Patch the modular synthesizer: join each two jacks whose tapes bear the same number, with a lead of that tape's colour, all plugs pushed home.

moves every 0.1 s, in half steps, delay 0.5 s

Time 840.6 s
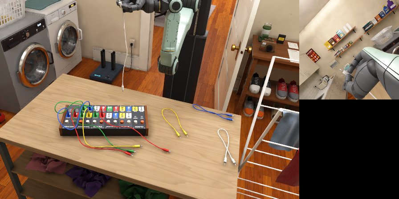C538 R471601548431516430428488568000t524542629i525566631m508554575r487552567e535686573

R500528500e498528490
R500520500e498520490
hold
hold
R501502502
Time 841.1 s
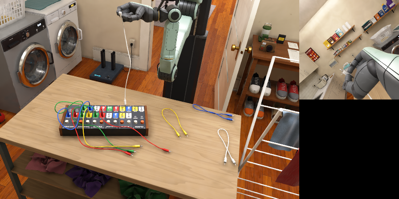C538 R471613547431516430428488568000t524542629i525566631m508554575r487552567e535697572

hold
hold
hold
hold
R494496500503490497500
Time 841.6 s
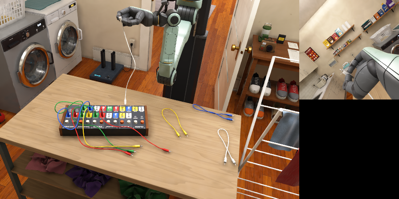C538 R471617547431516430428488568000t524542629i525566631m508554575r487552567e534701571

R484494504507478495500
R471494507507470495500t502514492i503488492
R462494508507466497500t502518490i503484490m500500501
R459494510511468500500t503520488i503482488
R457496511513468501500t503523487i500479485
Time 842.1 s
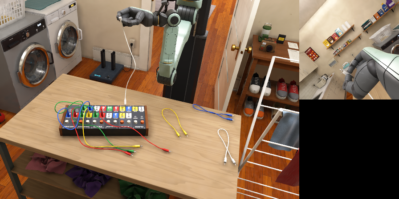C538 R471617547431516430428488568000t524542629i525566631m508554575r487552567e534702571

R454496509515468500500t504525485i503477483
R448498510518468502500t504526484
R444498511519470505500t504526483
R442498512521470505500
R436498512526466507500
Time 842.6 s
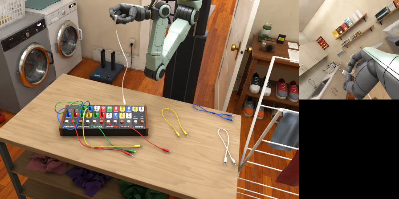C538 R464616548451524416413486547000t524543629i527566632m508554576r487552567e515696577

R427500512532464509500
R422502514533464508500
R419504513538464509500
R419504513539464512500
R425504510539466512500
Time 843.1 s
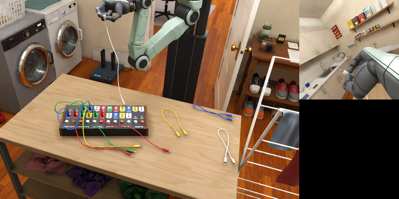C538 R452616550473536411404479520000t524543629i525566632m508554576r487552567e491691596

R428506509539468511500
R434508507536470509500
R438510507534472510500
R440512506534472510500
R446512504532472509500
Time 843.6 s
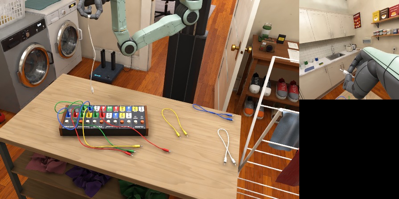C538 R431618554500566425408471475000t524543629i525566632m508554576r487552567e474676613

R452514504529472508500
R454516503529474508500
R458518504527474509500
R466518501524474508500
R472520500522474506500
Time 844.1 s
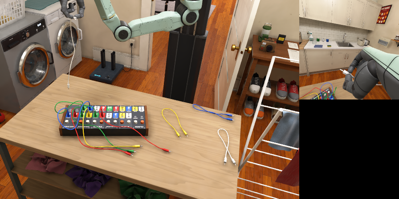C538 R415621557511586451421477443000t524543629i525566632m508554576r487552567e466656616

R481524501518474508500
R488536496514474509500
R495562487510476509500
R499584475506476510500
R499598460503470512500t503523486i505479485m500500499
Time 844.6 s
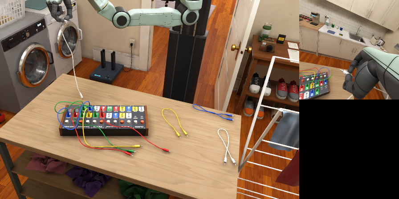C538 R402627559515597481442493419000t524543629i525566632m508554576r487552567e465635615

R502600445503464512500t503519488i504482488m500501498r500500499
R507596437503460514500t502515491i503486491
R521592434502454516500t502517490i503484490
R540588439500450517500t502520488i504482488m500500501r500500501
R557586447498450518500t503522486i504479485m500499501
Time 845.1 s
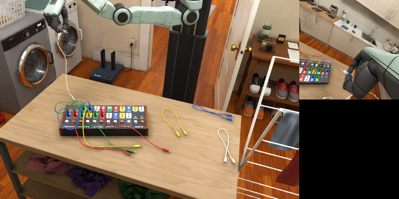C538 R399641557510599497464500407000t524543629i525566632m508554576r487552567e466634612

R569582458497450519500t503524484i504477483
R579580465494448517500t503522486i504479485
R580580468493450516500t504524484i505477483
R575586472493452514500t504525483i505476482
R571592474492454512500
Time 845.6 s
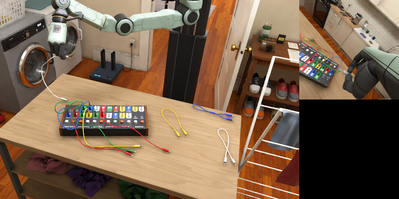C538 R402665543499600500500500400000t524543629i525566632m508555574r487552566e470645603

R564594477493458509500
R560596478493464509500
R554590483489472511500
R540576493481480516500t503523486i505479485
R521558505473490524500t502521487i504480486
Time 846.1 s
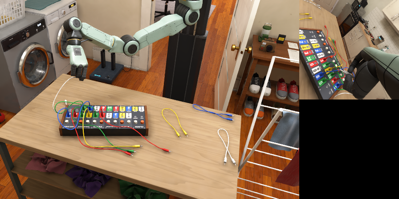C538 R422690530481598489550500414000t524543629i525566632m508554575r487552567e480673598

R510548513466496528500t503521487
R505538517465498531500t502517490i504484489m500501499r500500499
R503532514466500528500t501513493i502487492
R501526508471500524500t501512493i502488493
R500522506479500519500t502515492i503486492m500499501
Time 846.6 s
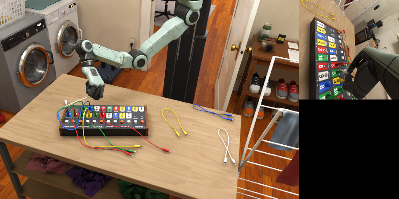C538 R437715525475593472574500433000t524543629i525566632m508554575r487552567e492695600

R501514504485500512500t502513493i503488493r500500501
hold
R500502500
Ri499487492
hold
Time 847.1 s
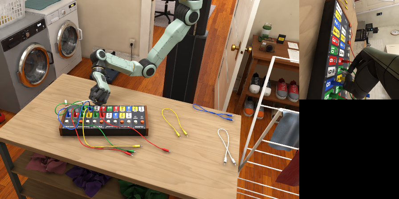C538 R438724527455573448575500434000t524543629i525566632m508555574r487552566e507716613

hold
hold
hold
hold
hold
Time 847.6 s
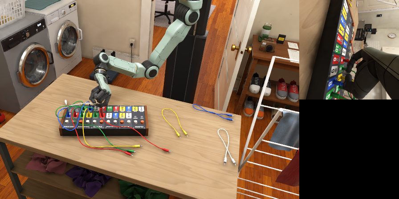C538 R438726527449564442575500434000t524543629i530566632m508554575r487552567e510719616

hold
Rt504513492i496488491
hold
hold
Rt503513493i501490494
R500498500
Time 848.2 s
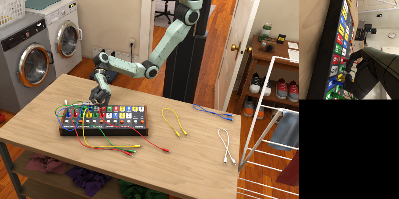C538 R438726527450564442575500434000t523543629i532565632m508554575r487552567e510719616

hold
hold
hold
hold
hold
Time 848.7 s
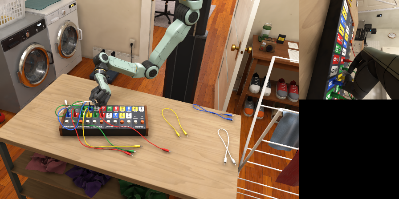C538 R438726527450564442575500434000t525542629i525565631m508554575r487552567e510719616

hold
hold
R504502505486500514500
R506504509474500527500
R506506510470500533500t502514492
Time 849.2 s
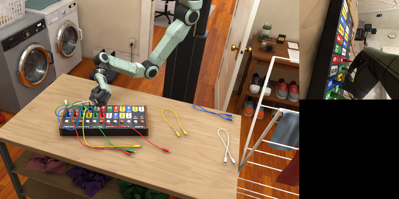C538 R438726527450564442575500434000t525542629i525565631m508554575r487552567e510719616

R506506509468500534500t502513493i502491495
R507508508468498534500t502515492i502488493
R507510508469498531500t502514493i502489494
R505510507480500521500
R501510504t502516491i503487492
R500508500t501513494i502490495
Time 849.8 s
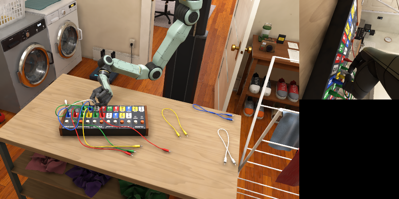C538 R438726528441546434575502434000t525542629i525565631m508554575r487552567e518725621

R499510498
R500508500
R502508499t501512493i502490494
hold
R500504500t502513492i503489493
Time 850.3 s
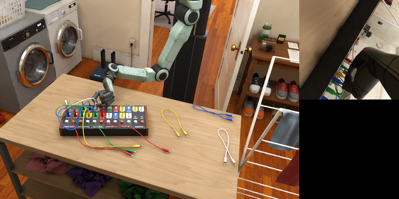C538 R439727530434517427575505434000t525542629i525566631m508554575r487552567e528731627

Rt502516491i503486492
Rt502518490i503484490
Rt502519488i502481487
Rt503519489i504483489
Rt502515492i503486492m500501499r500500499
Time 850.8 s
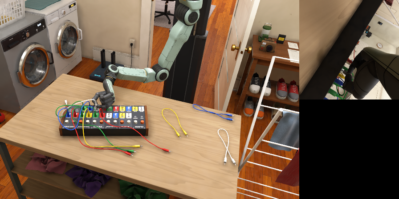C538 R439728529434517427575505434000t524543629i525566632m508554575r487552567e528731628

Rt502512494i502489494
hold
Rt502512493m500500501
R502502499
R504506499
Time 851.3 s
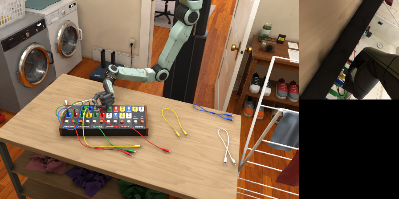C538 R439729529434518427575505434000t524543629i525566632m508554575r487552567e529731628

R504512499
R502516499t502515491i503486491r500500501
R500520500t503518490i504484490
R498524501t503520488i504481488
R498524501t505522486i505479486
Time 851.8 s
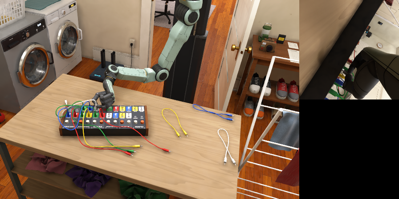C538 R439729529434518427575505434000t524543629i525566632m508555575r487552566e529731628

R499522498t505525485i506477484
R500522500t505526484i506476483
Rt504525484i506476482
hold
hold
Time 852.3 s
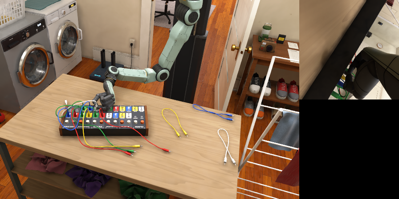C538 R440731529434517427575505434000t523543629i524566632m508555576r487552567e529731628

R500510500t502513493i503486492
R500500500500500500500t501500500i500499500
R500500500t500499500i500501500
R500500500
Rt500499500i500501500
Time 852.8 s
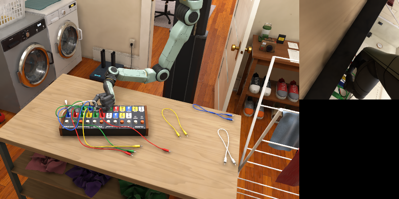C538 R439731529434517427575505434000t522543629i524566632m508555576r487552567e529731628

Rt500499500i500501500
Rt500495499i499505499m500500501r500500501
Rt500490501i499511498m500499506r500498505
Rt500490500i499512498m500498509r500496508
Rt500495500i499507499m500498509r500497508
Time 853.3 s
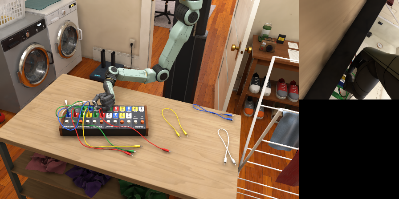C538 R440731529434517427575505434000t522542629i524568632m508555576r487552567e529732628

Rt500500499i500501500m500499508r500499506
Rt500498499i500502500r500500505
R500498500t500494500i499506500
Rt500491500i499509500
Rt499489505i498511504m500500501
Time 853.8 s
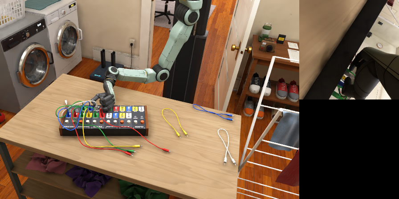C538 R439731529434517427575505434014t522532629i523579630m508553583r487549573e529731628

Rt495489511i497511510
Rt496489515i497511514
Rt498495510
Rt499498505
Rt501500501
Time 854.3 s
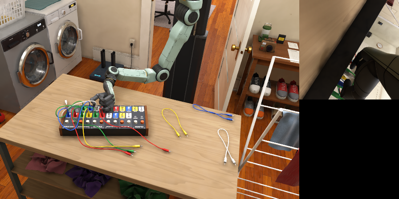C538 R439731529434517427575505434024t522526629i522586630m508552589r487549579e529731628

hold
Rt501499500
R503498503
R519490521
R536478542
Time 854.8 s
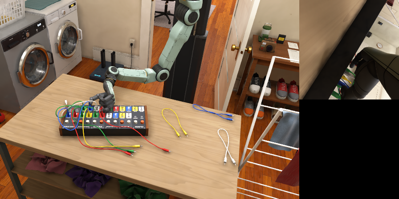C538 R439731529434517427575505434042t518515644i519599645m508552589r487549579e529731628

R550460556
R549448558499500498500
R525448546502504493500
R493458531503510486500
R462480519504518473500
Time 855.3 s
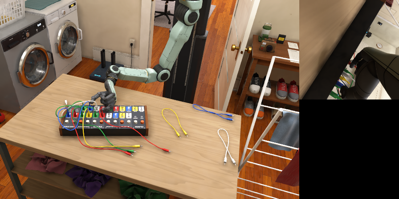C538 R442730532434517427575505434043t519514644i519599645m508552589r487549579e531732629

R444498516506524461500
R438508516506530457500
R440510517505534453500
R446508515501534452500
R448508514501534454500
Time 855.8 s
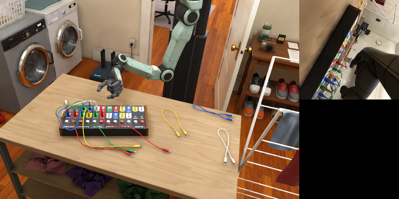C538 R448718545432524431571500430043t519514644i519599645m508552589r487549579e538735634

R449508514499536455500
R451508511498538456500
R455508511496538457500
R455508511494540457500
R453508512493542460500
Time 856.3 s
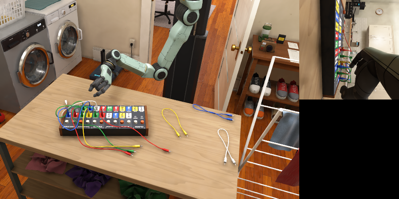C538 R432722550432556453543477412043t519514644i519599645m508552589r487549579e527731631

R453508512491542461500
R456508513492542462500
R456508513490542465500
R458508512490540470500
R463508510492534473500
